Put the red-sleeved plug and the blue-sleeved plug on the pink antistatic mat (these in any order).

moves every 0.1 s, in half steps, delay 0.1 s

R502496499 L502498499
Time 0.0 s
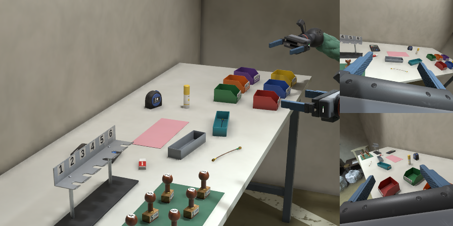C519 R614634838419510442441494581110e772682853 L579617613429509569570499572110e688714552

R502496499 L497500511498502501500
L493504530496504499500
L486510553493508498500
L478514573491512497488
L473520585485516494500
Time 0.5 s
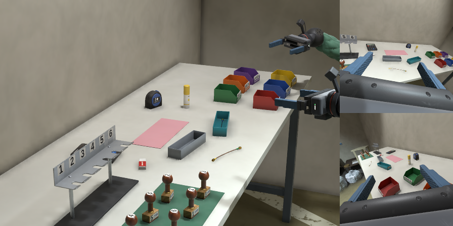C519 R614634838419510442441494581110e772682854 L576619622432512572573502568100e685712551

L473524591481518494488
L471526596481520494500
L471528598479522494488
L470530594479524494500e415448503
L469532597477526493488e406448514
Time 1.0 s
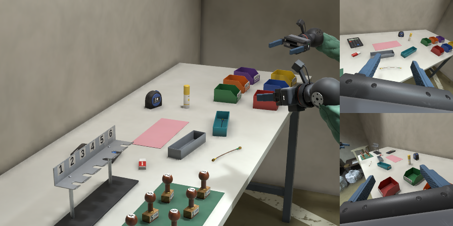C519 R614634838419510442441494581110e772682854 L567627648447530580585508553074e667700546

L471534596477526493500e403450526
L473534595477526493488e404454536
L472534594477526493500e406460552
L472534594475526494489e407466569
L473536591477524493500
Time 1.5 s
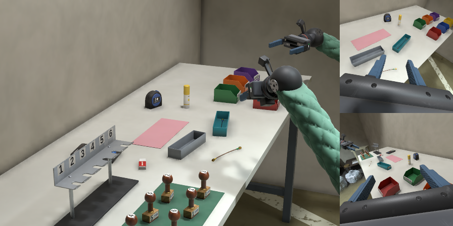C519 R614634838419510442441494581110e772682854 L558637675471551581595510528041e641687554

L474538593477524493488
L473540595477526493500
L474540593477524493488
L475542588479522494500e440486604
L476544588479522494495
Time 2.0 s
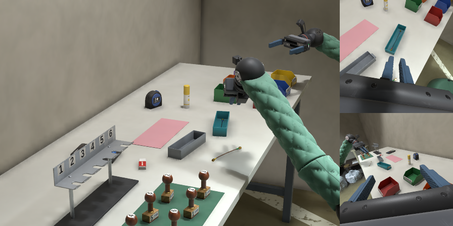C519 R614634838419510442441494581110e772682854 L550649701493569572600507503015e620680575

L478546587481520494500
L478550587484518495500
L482552580486514496500
L488548567489510499500
L494542552494506500500
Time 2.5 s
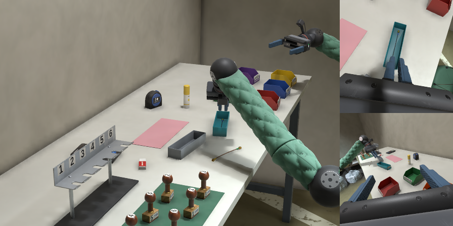C519 R614635838419510442441494581110e772682854 L543663725509580560599500485010e608676600

L499532534e499512542
L502520518e504514530
L502508506
hold
hold
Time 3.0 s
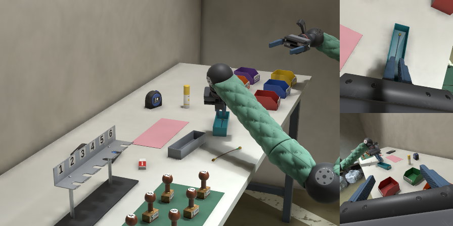C519 R614634838419510442441494581110e772682854 L543670732509581558599500484010e608678609

hold
L501496497
hold
L501494496
L503492495
L503494495
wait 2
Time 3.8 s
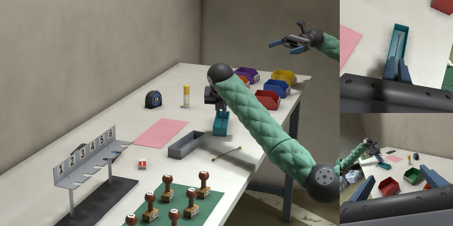C519 R614634838419510442441494581110e772682854 L543669732509581558599500484010e607678608

L503510509
L505524522
L507532527
L508536531500502500500
L508534529
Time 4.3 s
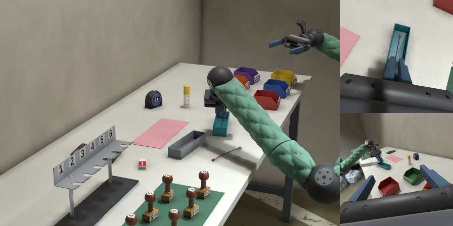C519 R614634838419510442441494581110e772682854 L544674736509581558599500484010e608680611

L506530523
L504526518
L504522513
L504516505
L503510501
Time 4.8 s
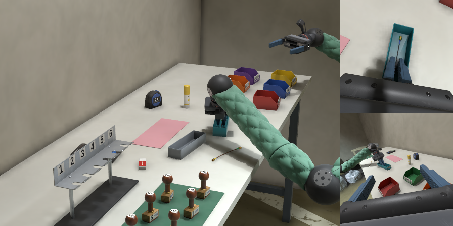C519 R614634838419510442441494581110e772682854 L545683743510581558599500483010e609682615

hold
hold
L501498497500500500490
hold
hold
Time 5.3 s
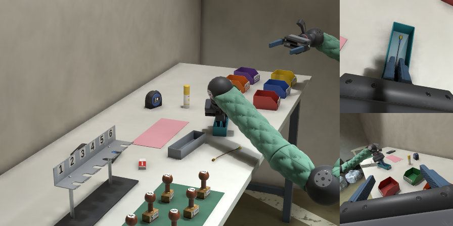C519 R614634838419510442441494581110e772682854 L545685743510581558599500483010e610683615

L501500497
hold
hold
L499478498e497498516
L499454498
L499430498
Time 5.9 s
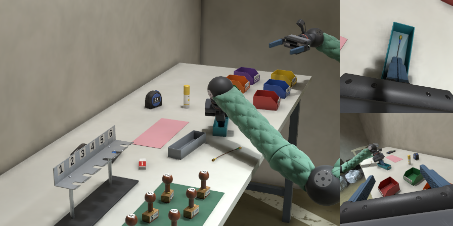C519 R614634838419510442441494581110e772682854 L545684743510581558599500483000e610683615

L496420495
L489424493
L485442494
L490468495
L497488497
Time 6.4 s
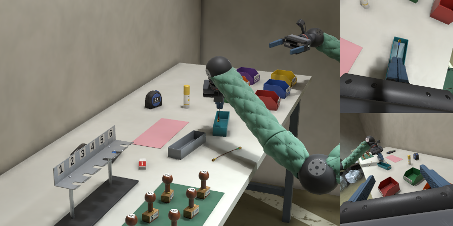C519 R614634838419510442441494581110e772682854 L543666742510581558599500483000e604674617

hold
hold
hold
hold
L501498497
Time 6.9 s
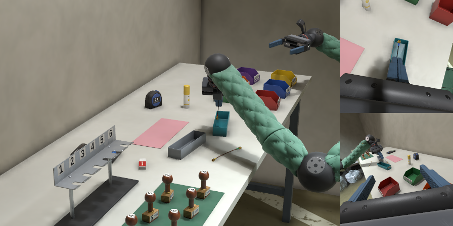C519 R614634838419510442441494581110e772682854 L542664742510581558599500483000e604674618

hold
L501498497
hold
hold
L481492494502500499500
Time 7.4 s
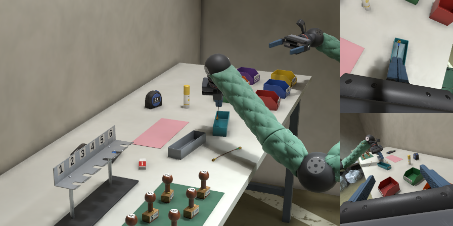C519 R614634838419510442441494581110e772682854 L542665742510581558599500483000e604674617

L458488489e492488521
L440486484503500501500e487480525
L429486483503502503500e484472527
L415488480505502503500e480466530
L408496478505502503500e480462534
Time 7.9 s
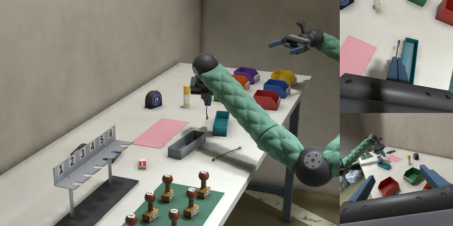C519 R614634838419510442441494581110e772682854 L529663739510580559598501482000e601669620

L406502476505504503500e481460538
L403510475506504504500
L406526476
L413536478503500503500
L429548483503500503500
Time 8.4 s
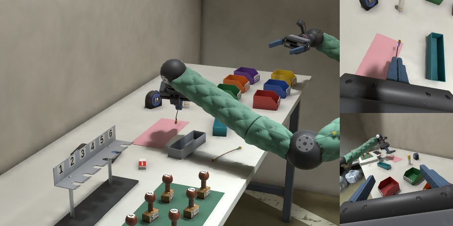C519 R614634838419510442441494581110e772682854 L503666733511577562598503479001e596659628

L449556485
L470554491501500502500
L484548495
L494538496
L499524496
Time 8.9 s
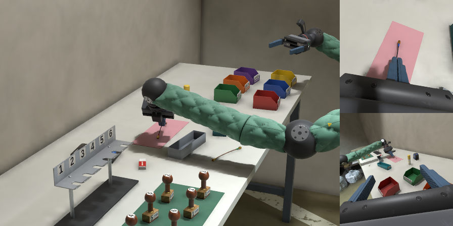C519 R614634838419510442441494581110e772682854 L490680730511577564597505478000e595655635

L501512497
hold
hold
hold
hold
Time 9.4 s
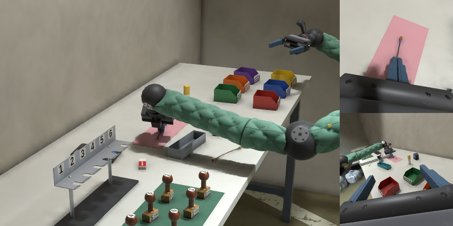C519 R614634838419510442441494581110e772682854 L489684730510577563598505478000e595656635

hold
hold
L503494497
hold
hold
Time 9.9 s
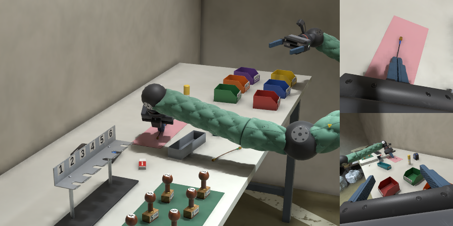C519 R614634838419510442441494581110e772682854 L489684730510577563598505479001e595656635

hold
L501496497500500500515
hold
hold
hold
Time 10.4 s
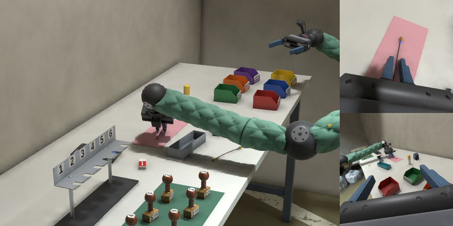C519 R614634838419510442441494581110e772682854 L489684730510577563598505478015e595656635

hold
L501496497
L503484495500500500511
L506462492
L511442482501500502517e496490501
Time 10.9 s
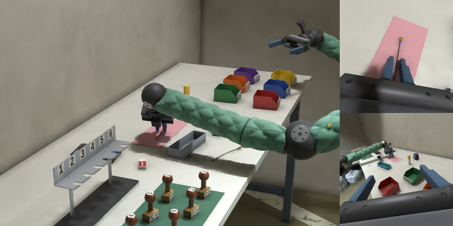C519 R614634838419510442441494581110e772682854 L489683730510577563598505478021e595656635

L517432469
L524430458502500499511
L525432454
L525442456499500498511
L522458463
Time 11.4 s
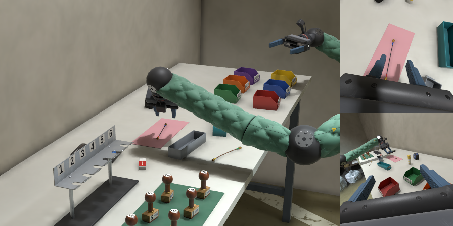C519 R614634838419510442441494581110e772682854 L494666722509577564598506479049e595656624

L515474476
hold
hold
hold
hold
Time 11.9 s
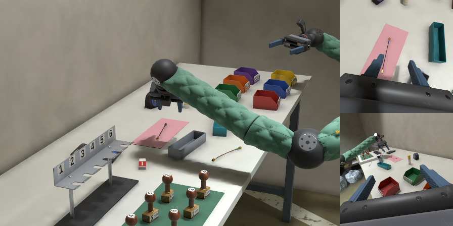C519 R614634838419510442441494581110e772682854 L497660717510577563598505479060e595656619

hold
hold
L501496497
hold
hold
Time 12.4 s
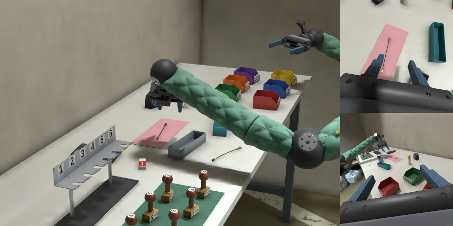C519 R614634838419510442441494581110e772682854 L497660717510577563598505479060e595655619

hold
hold
hold
hold
hold
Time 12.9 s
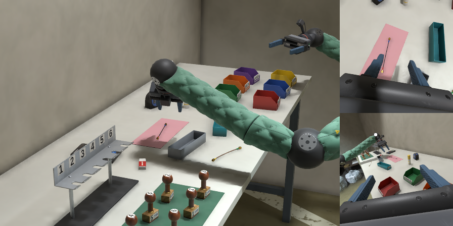C519 R614634838419510442441494581110e772682854 L497660717510577563598505479060e595655619

done
